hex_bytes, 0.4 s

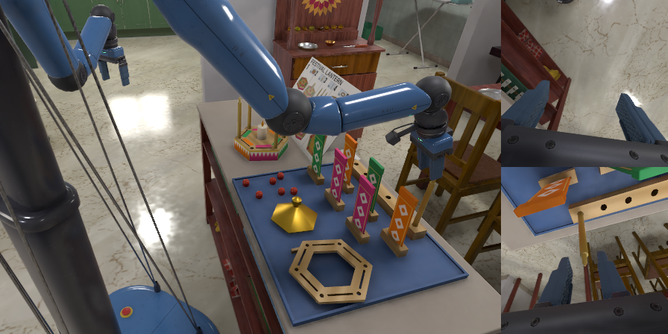R 473 494 712, 33 94 7, -20 0 98, 37. L -500 490 1259, 0 100 0, -87 0 49, 94. Base. Camera 1535, 2 57 82, 100 -3 0

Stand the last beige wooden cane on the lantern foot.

7F87E185B80A8128069C2800800800800800800000800800800
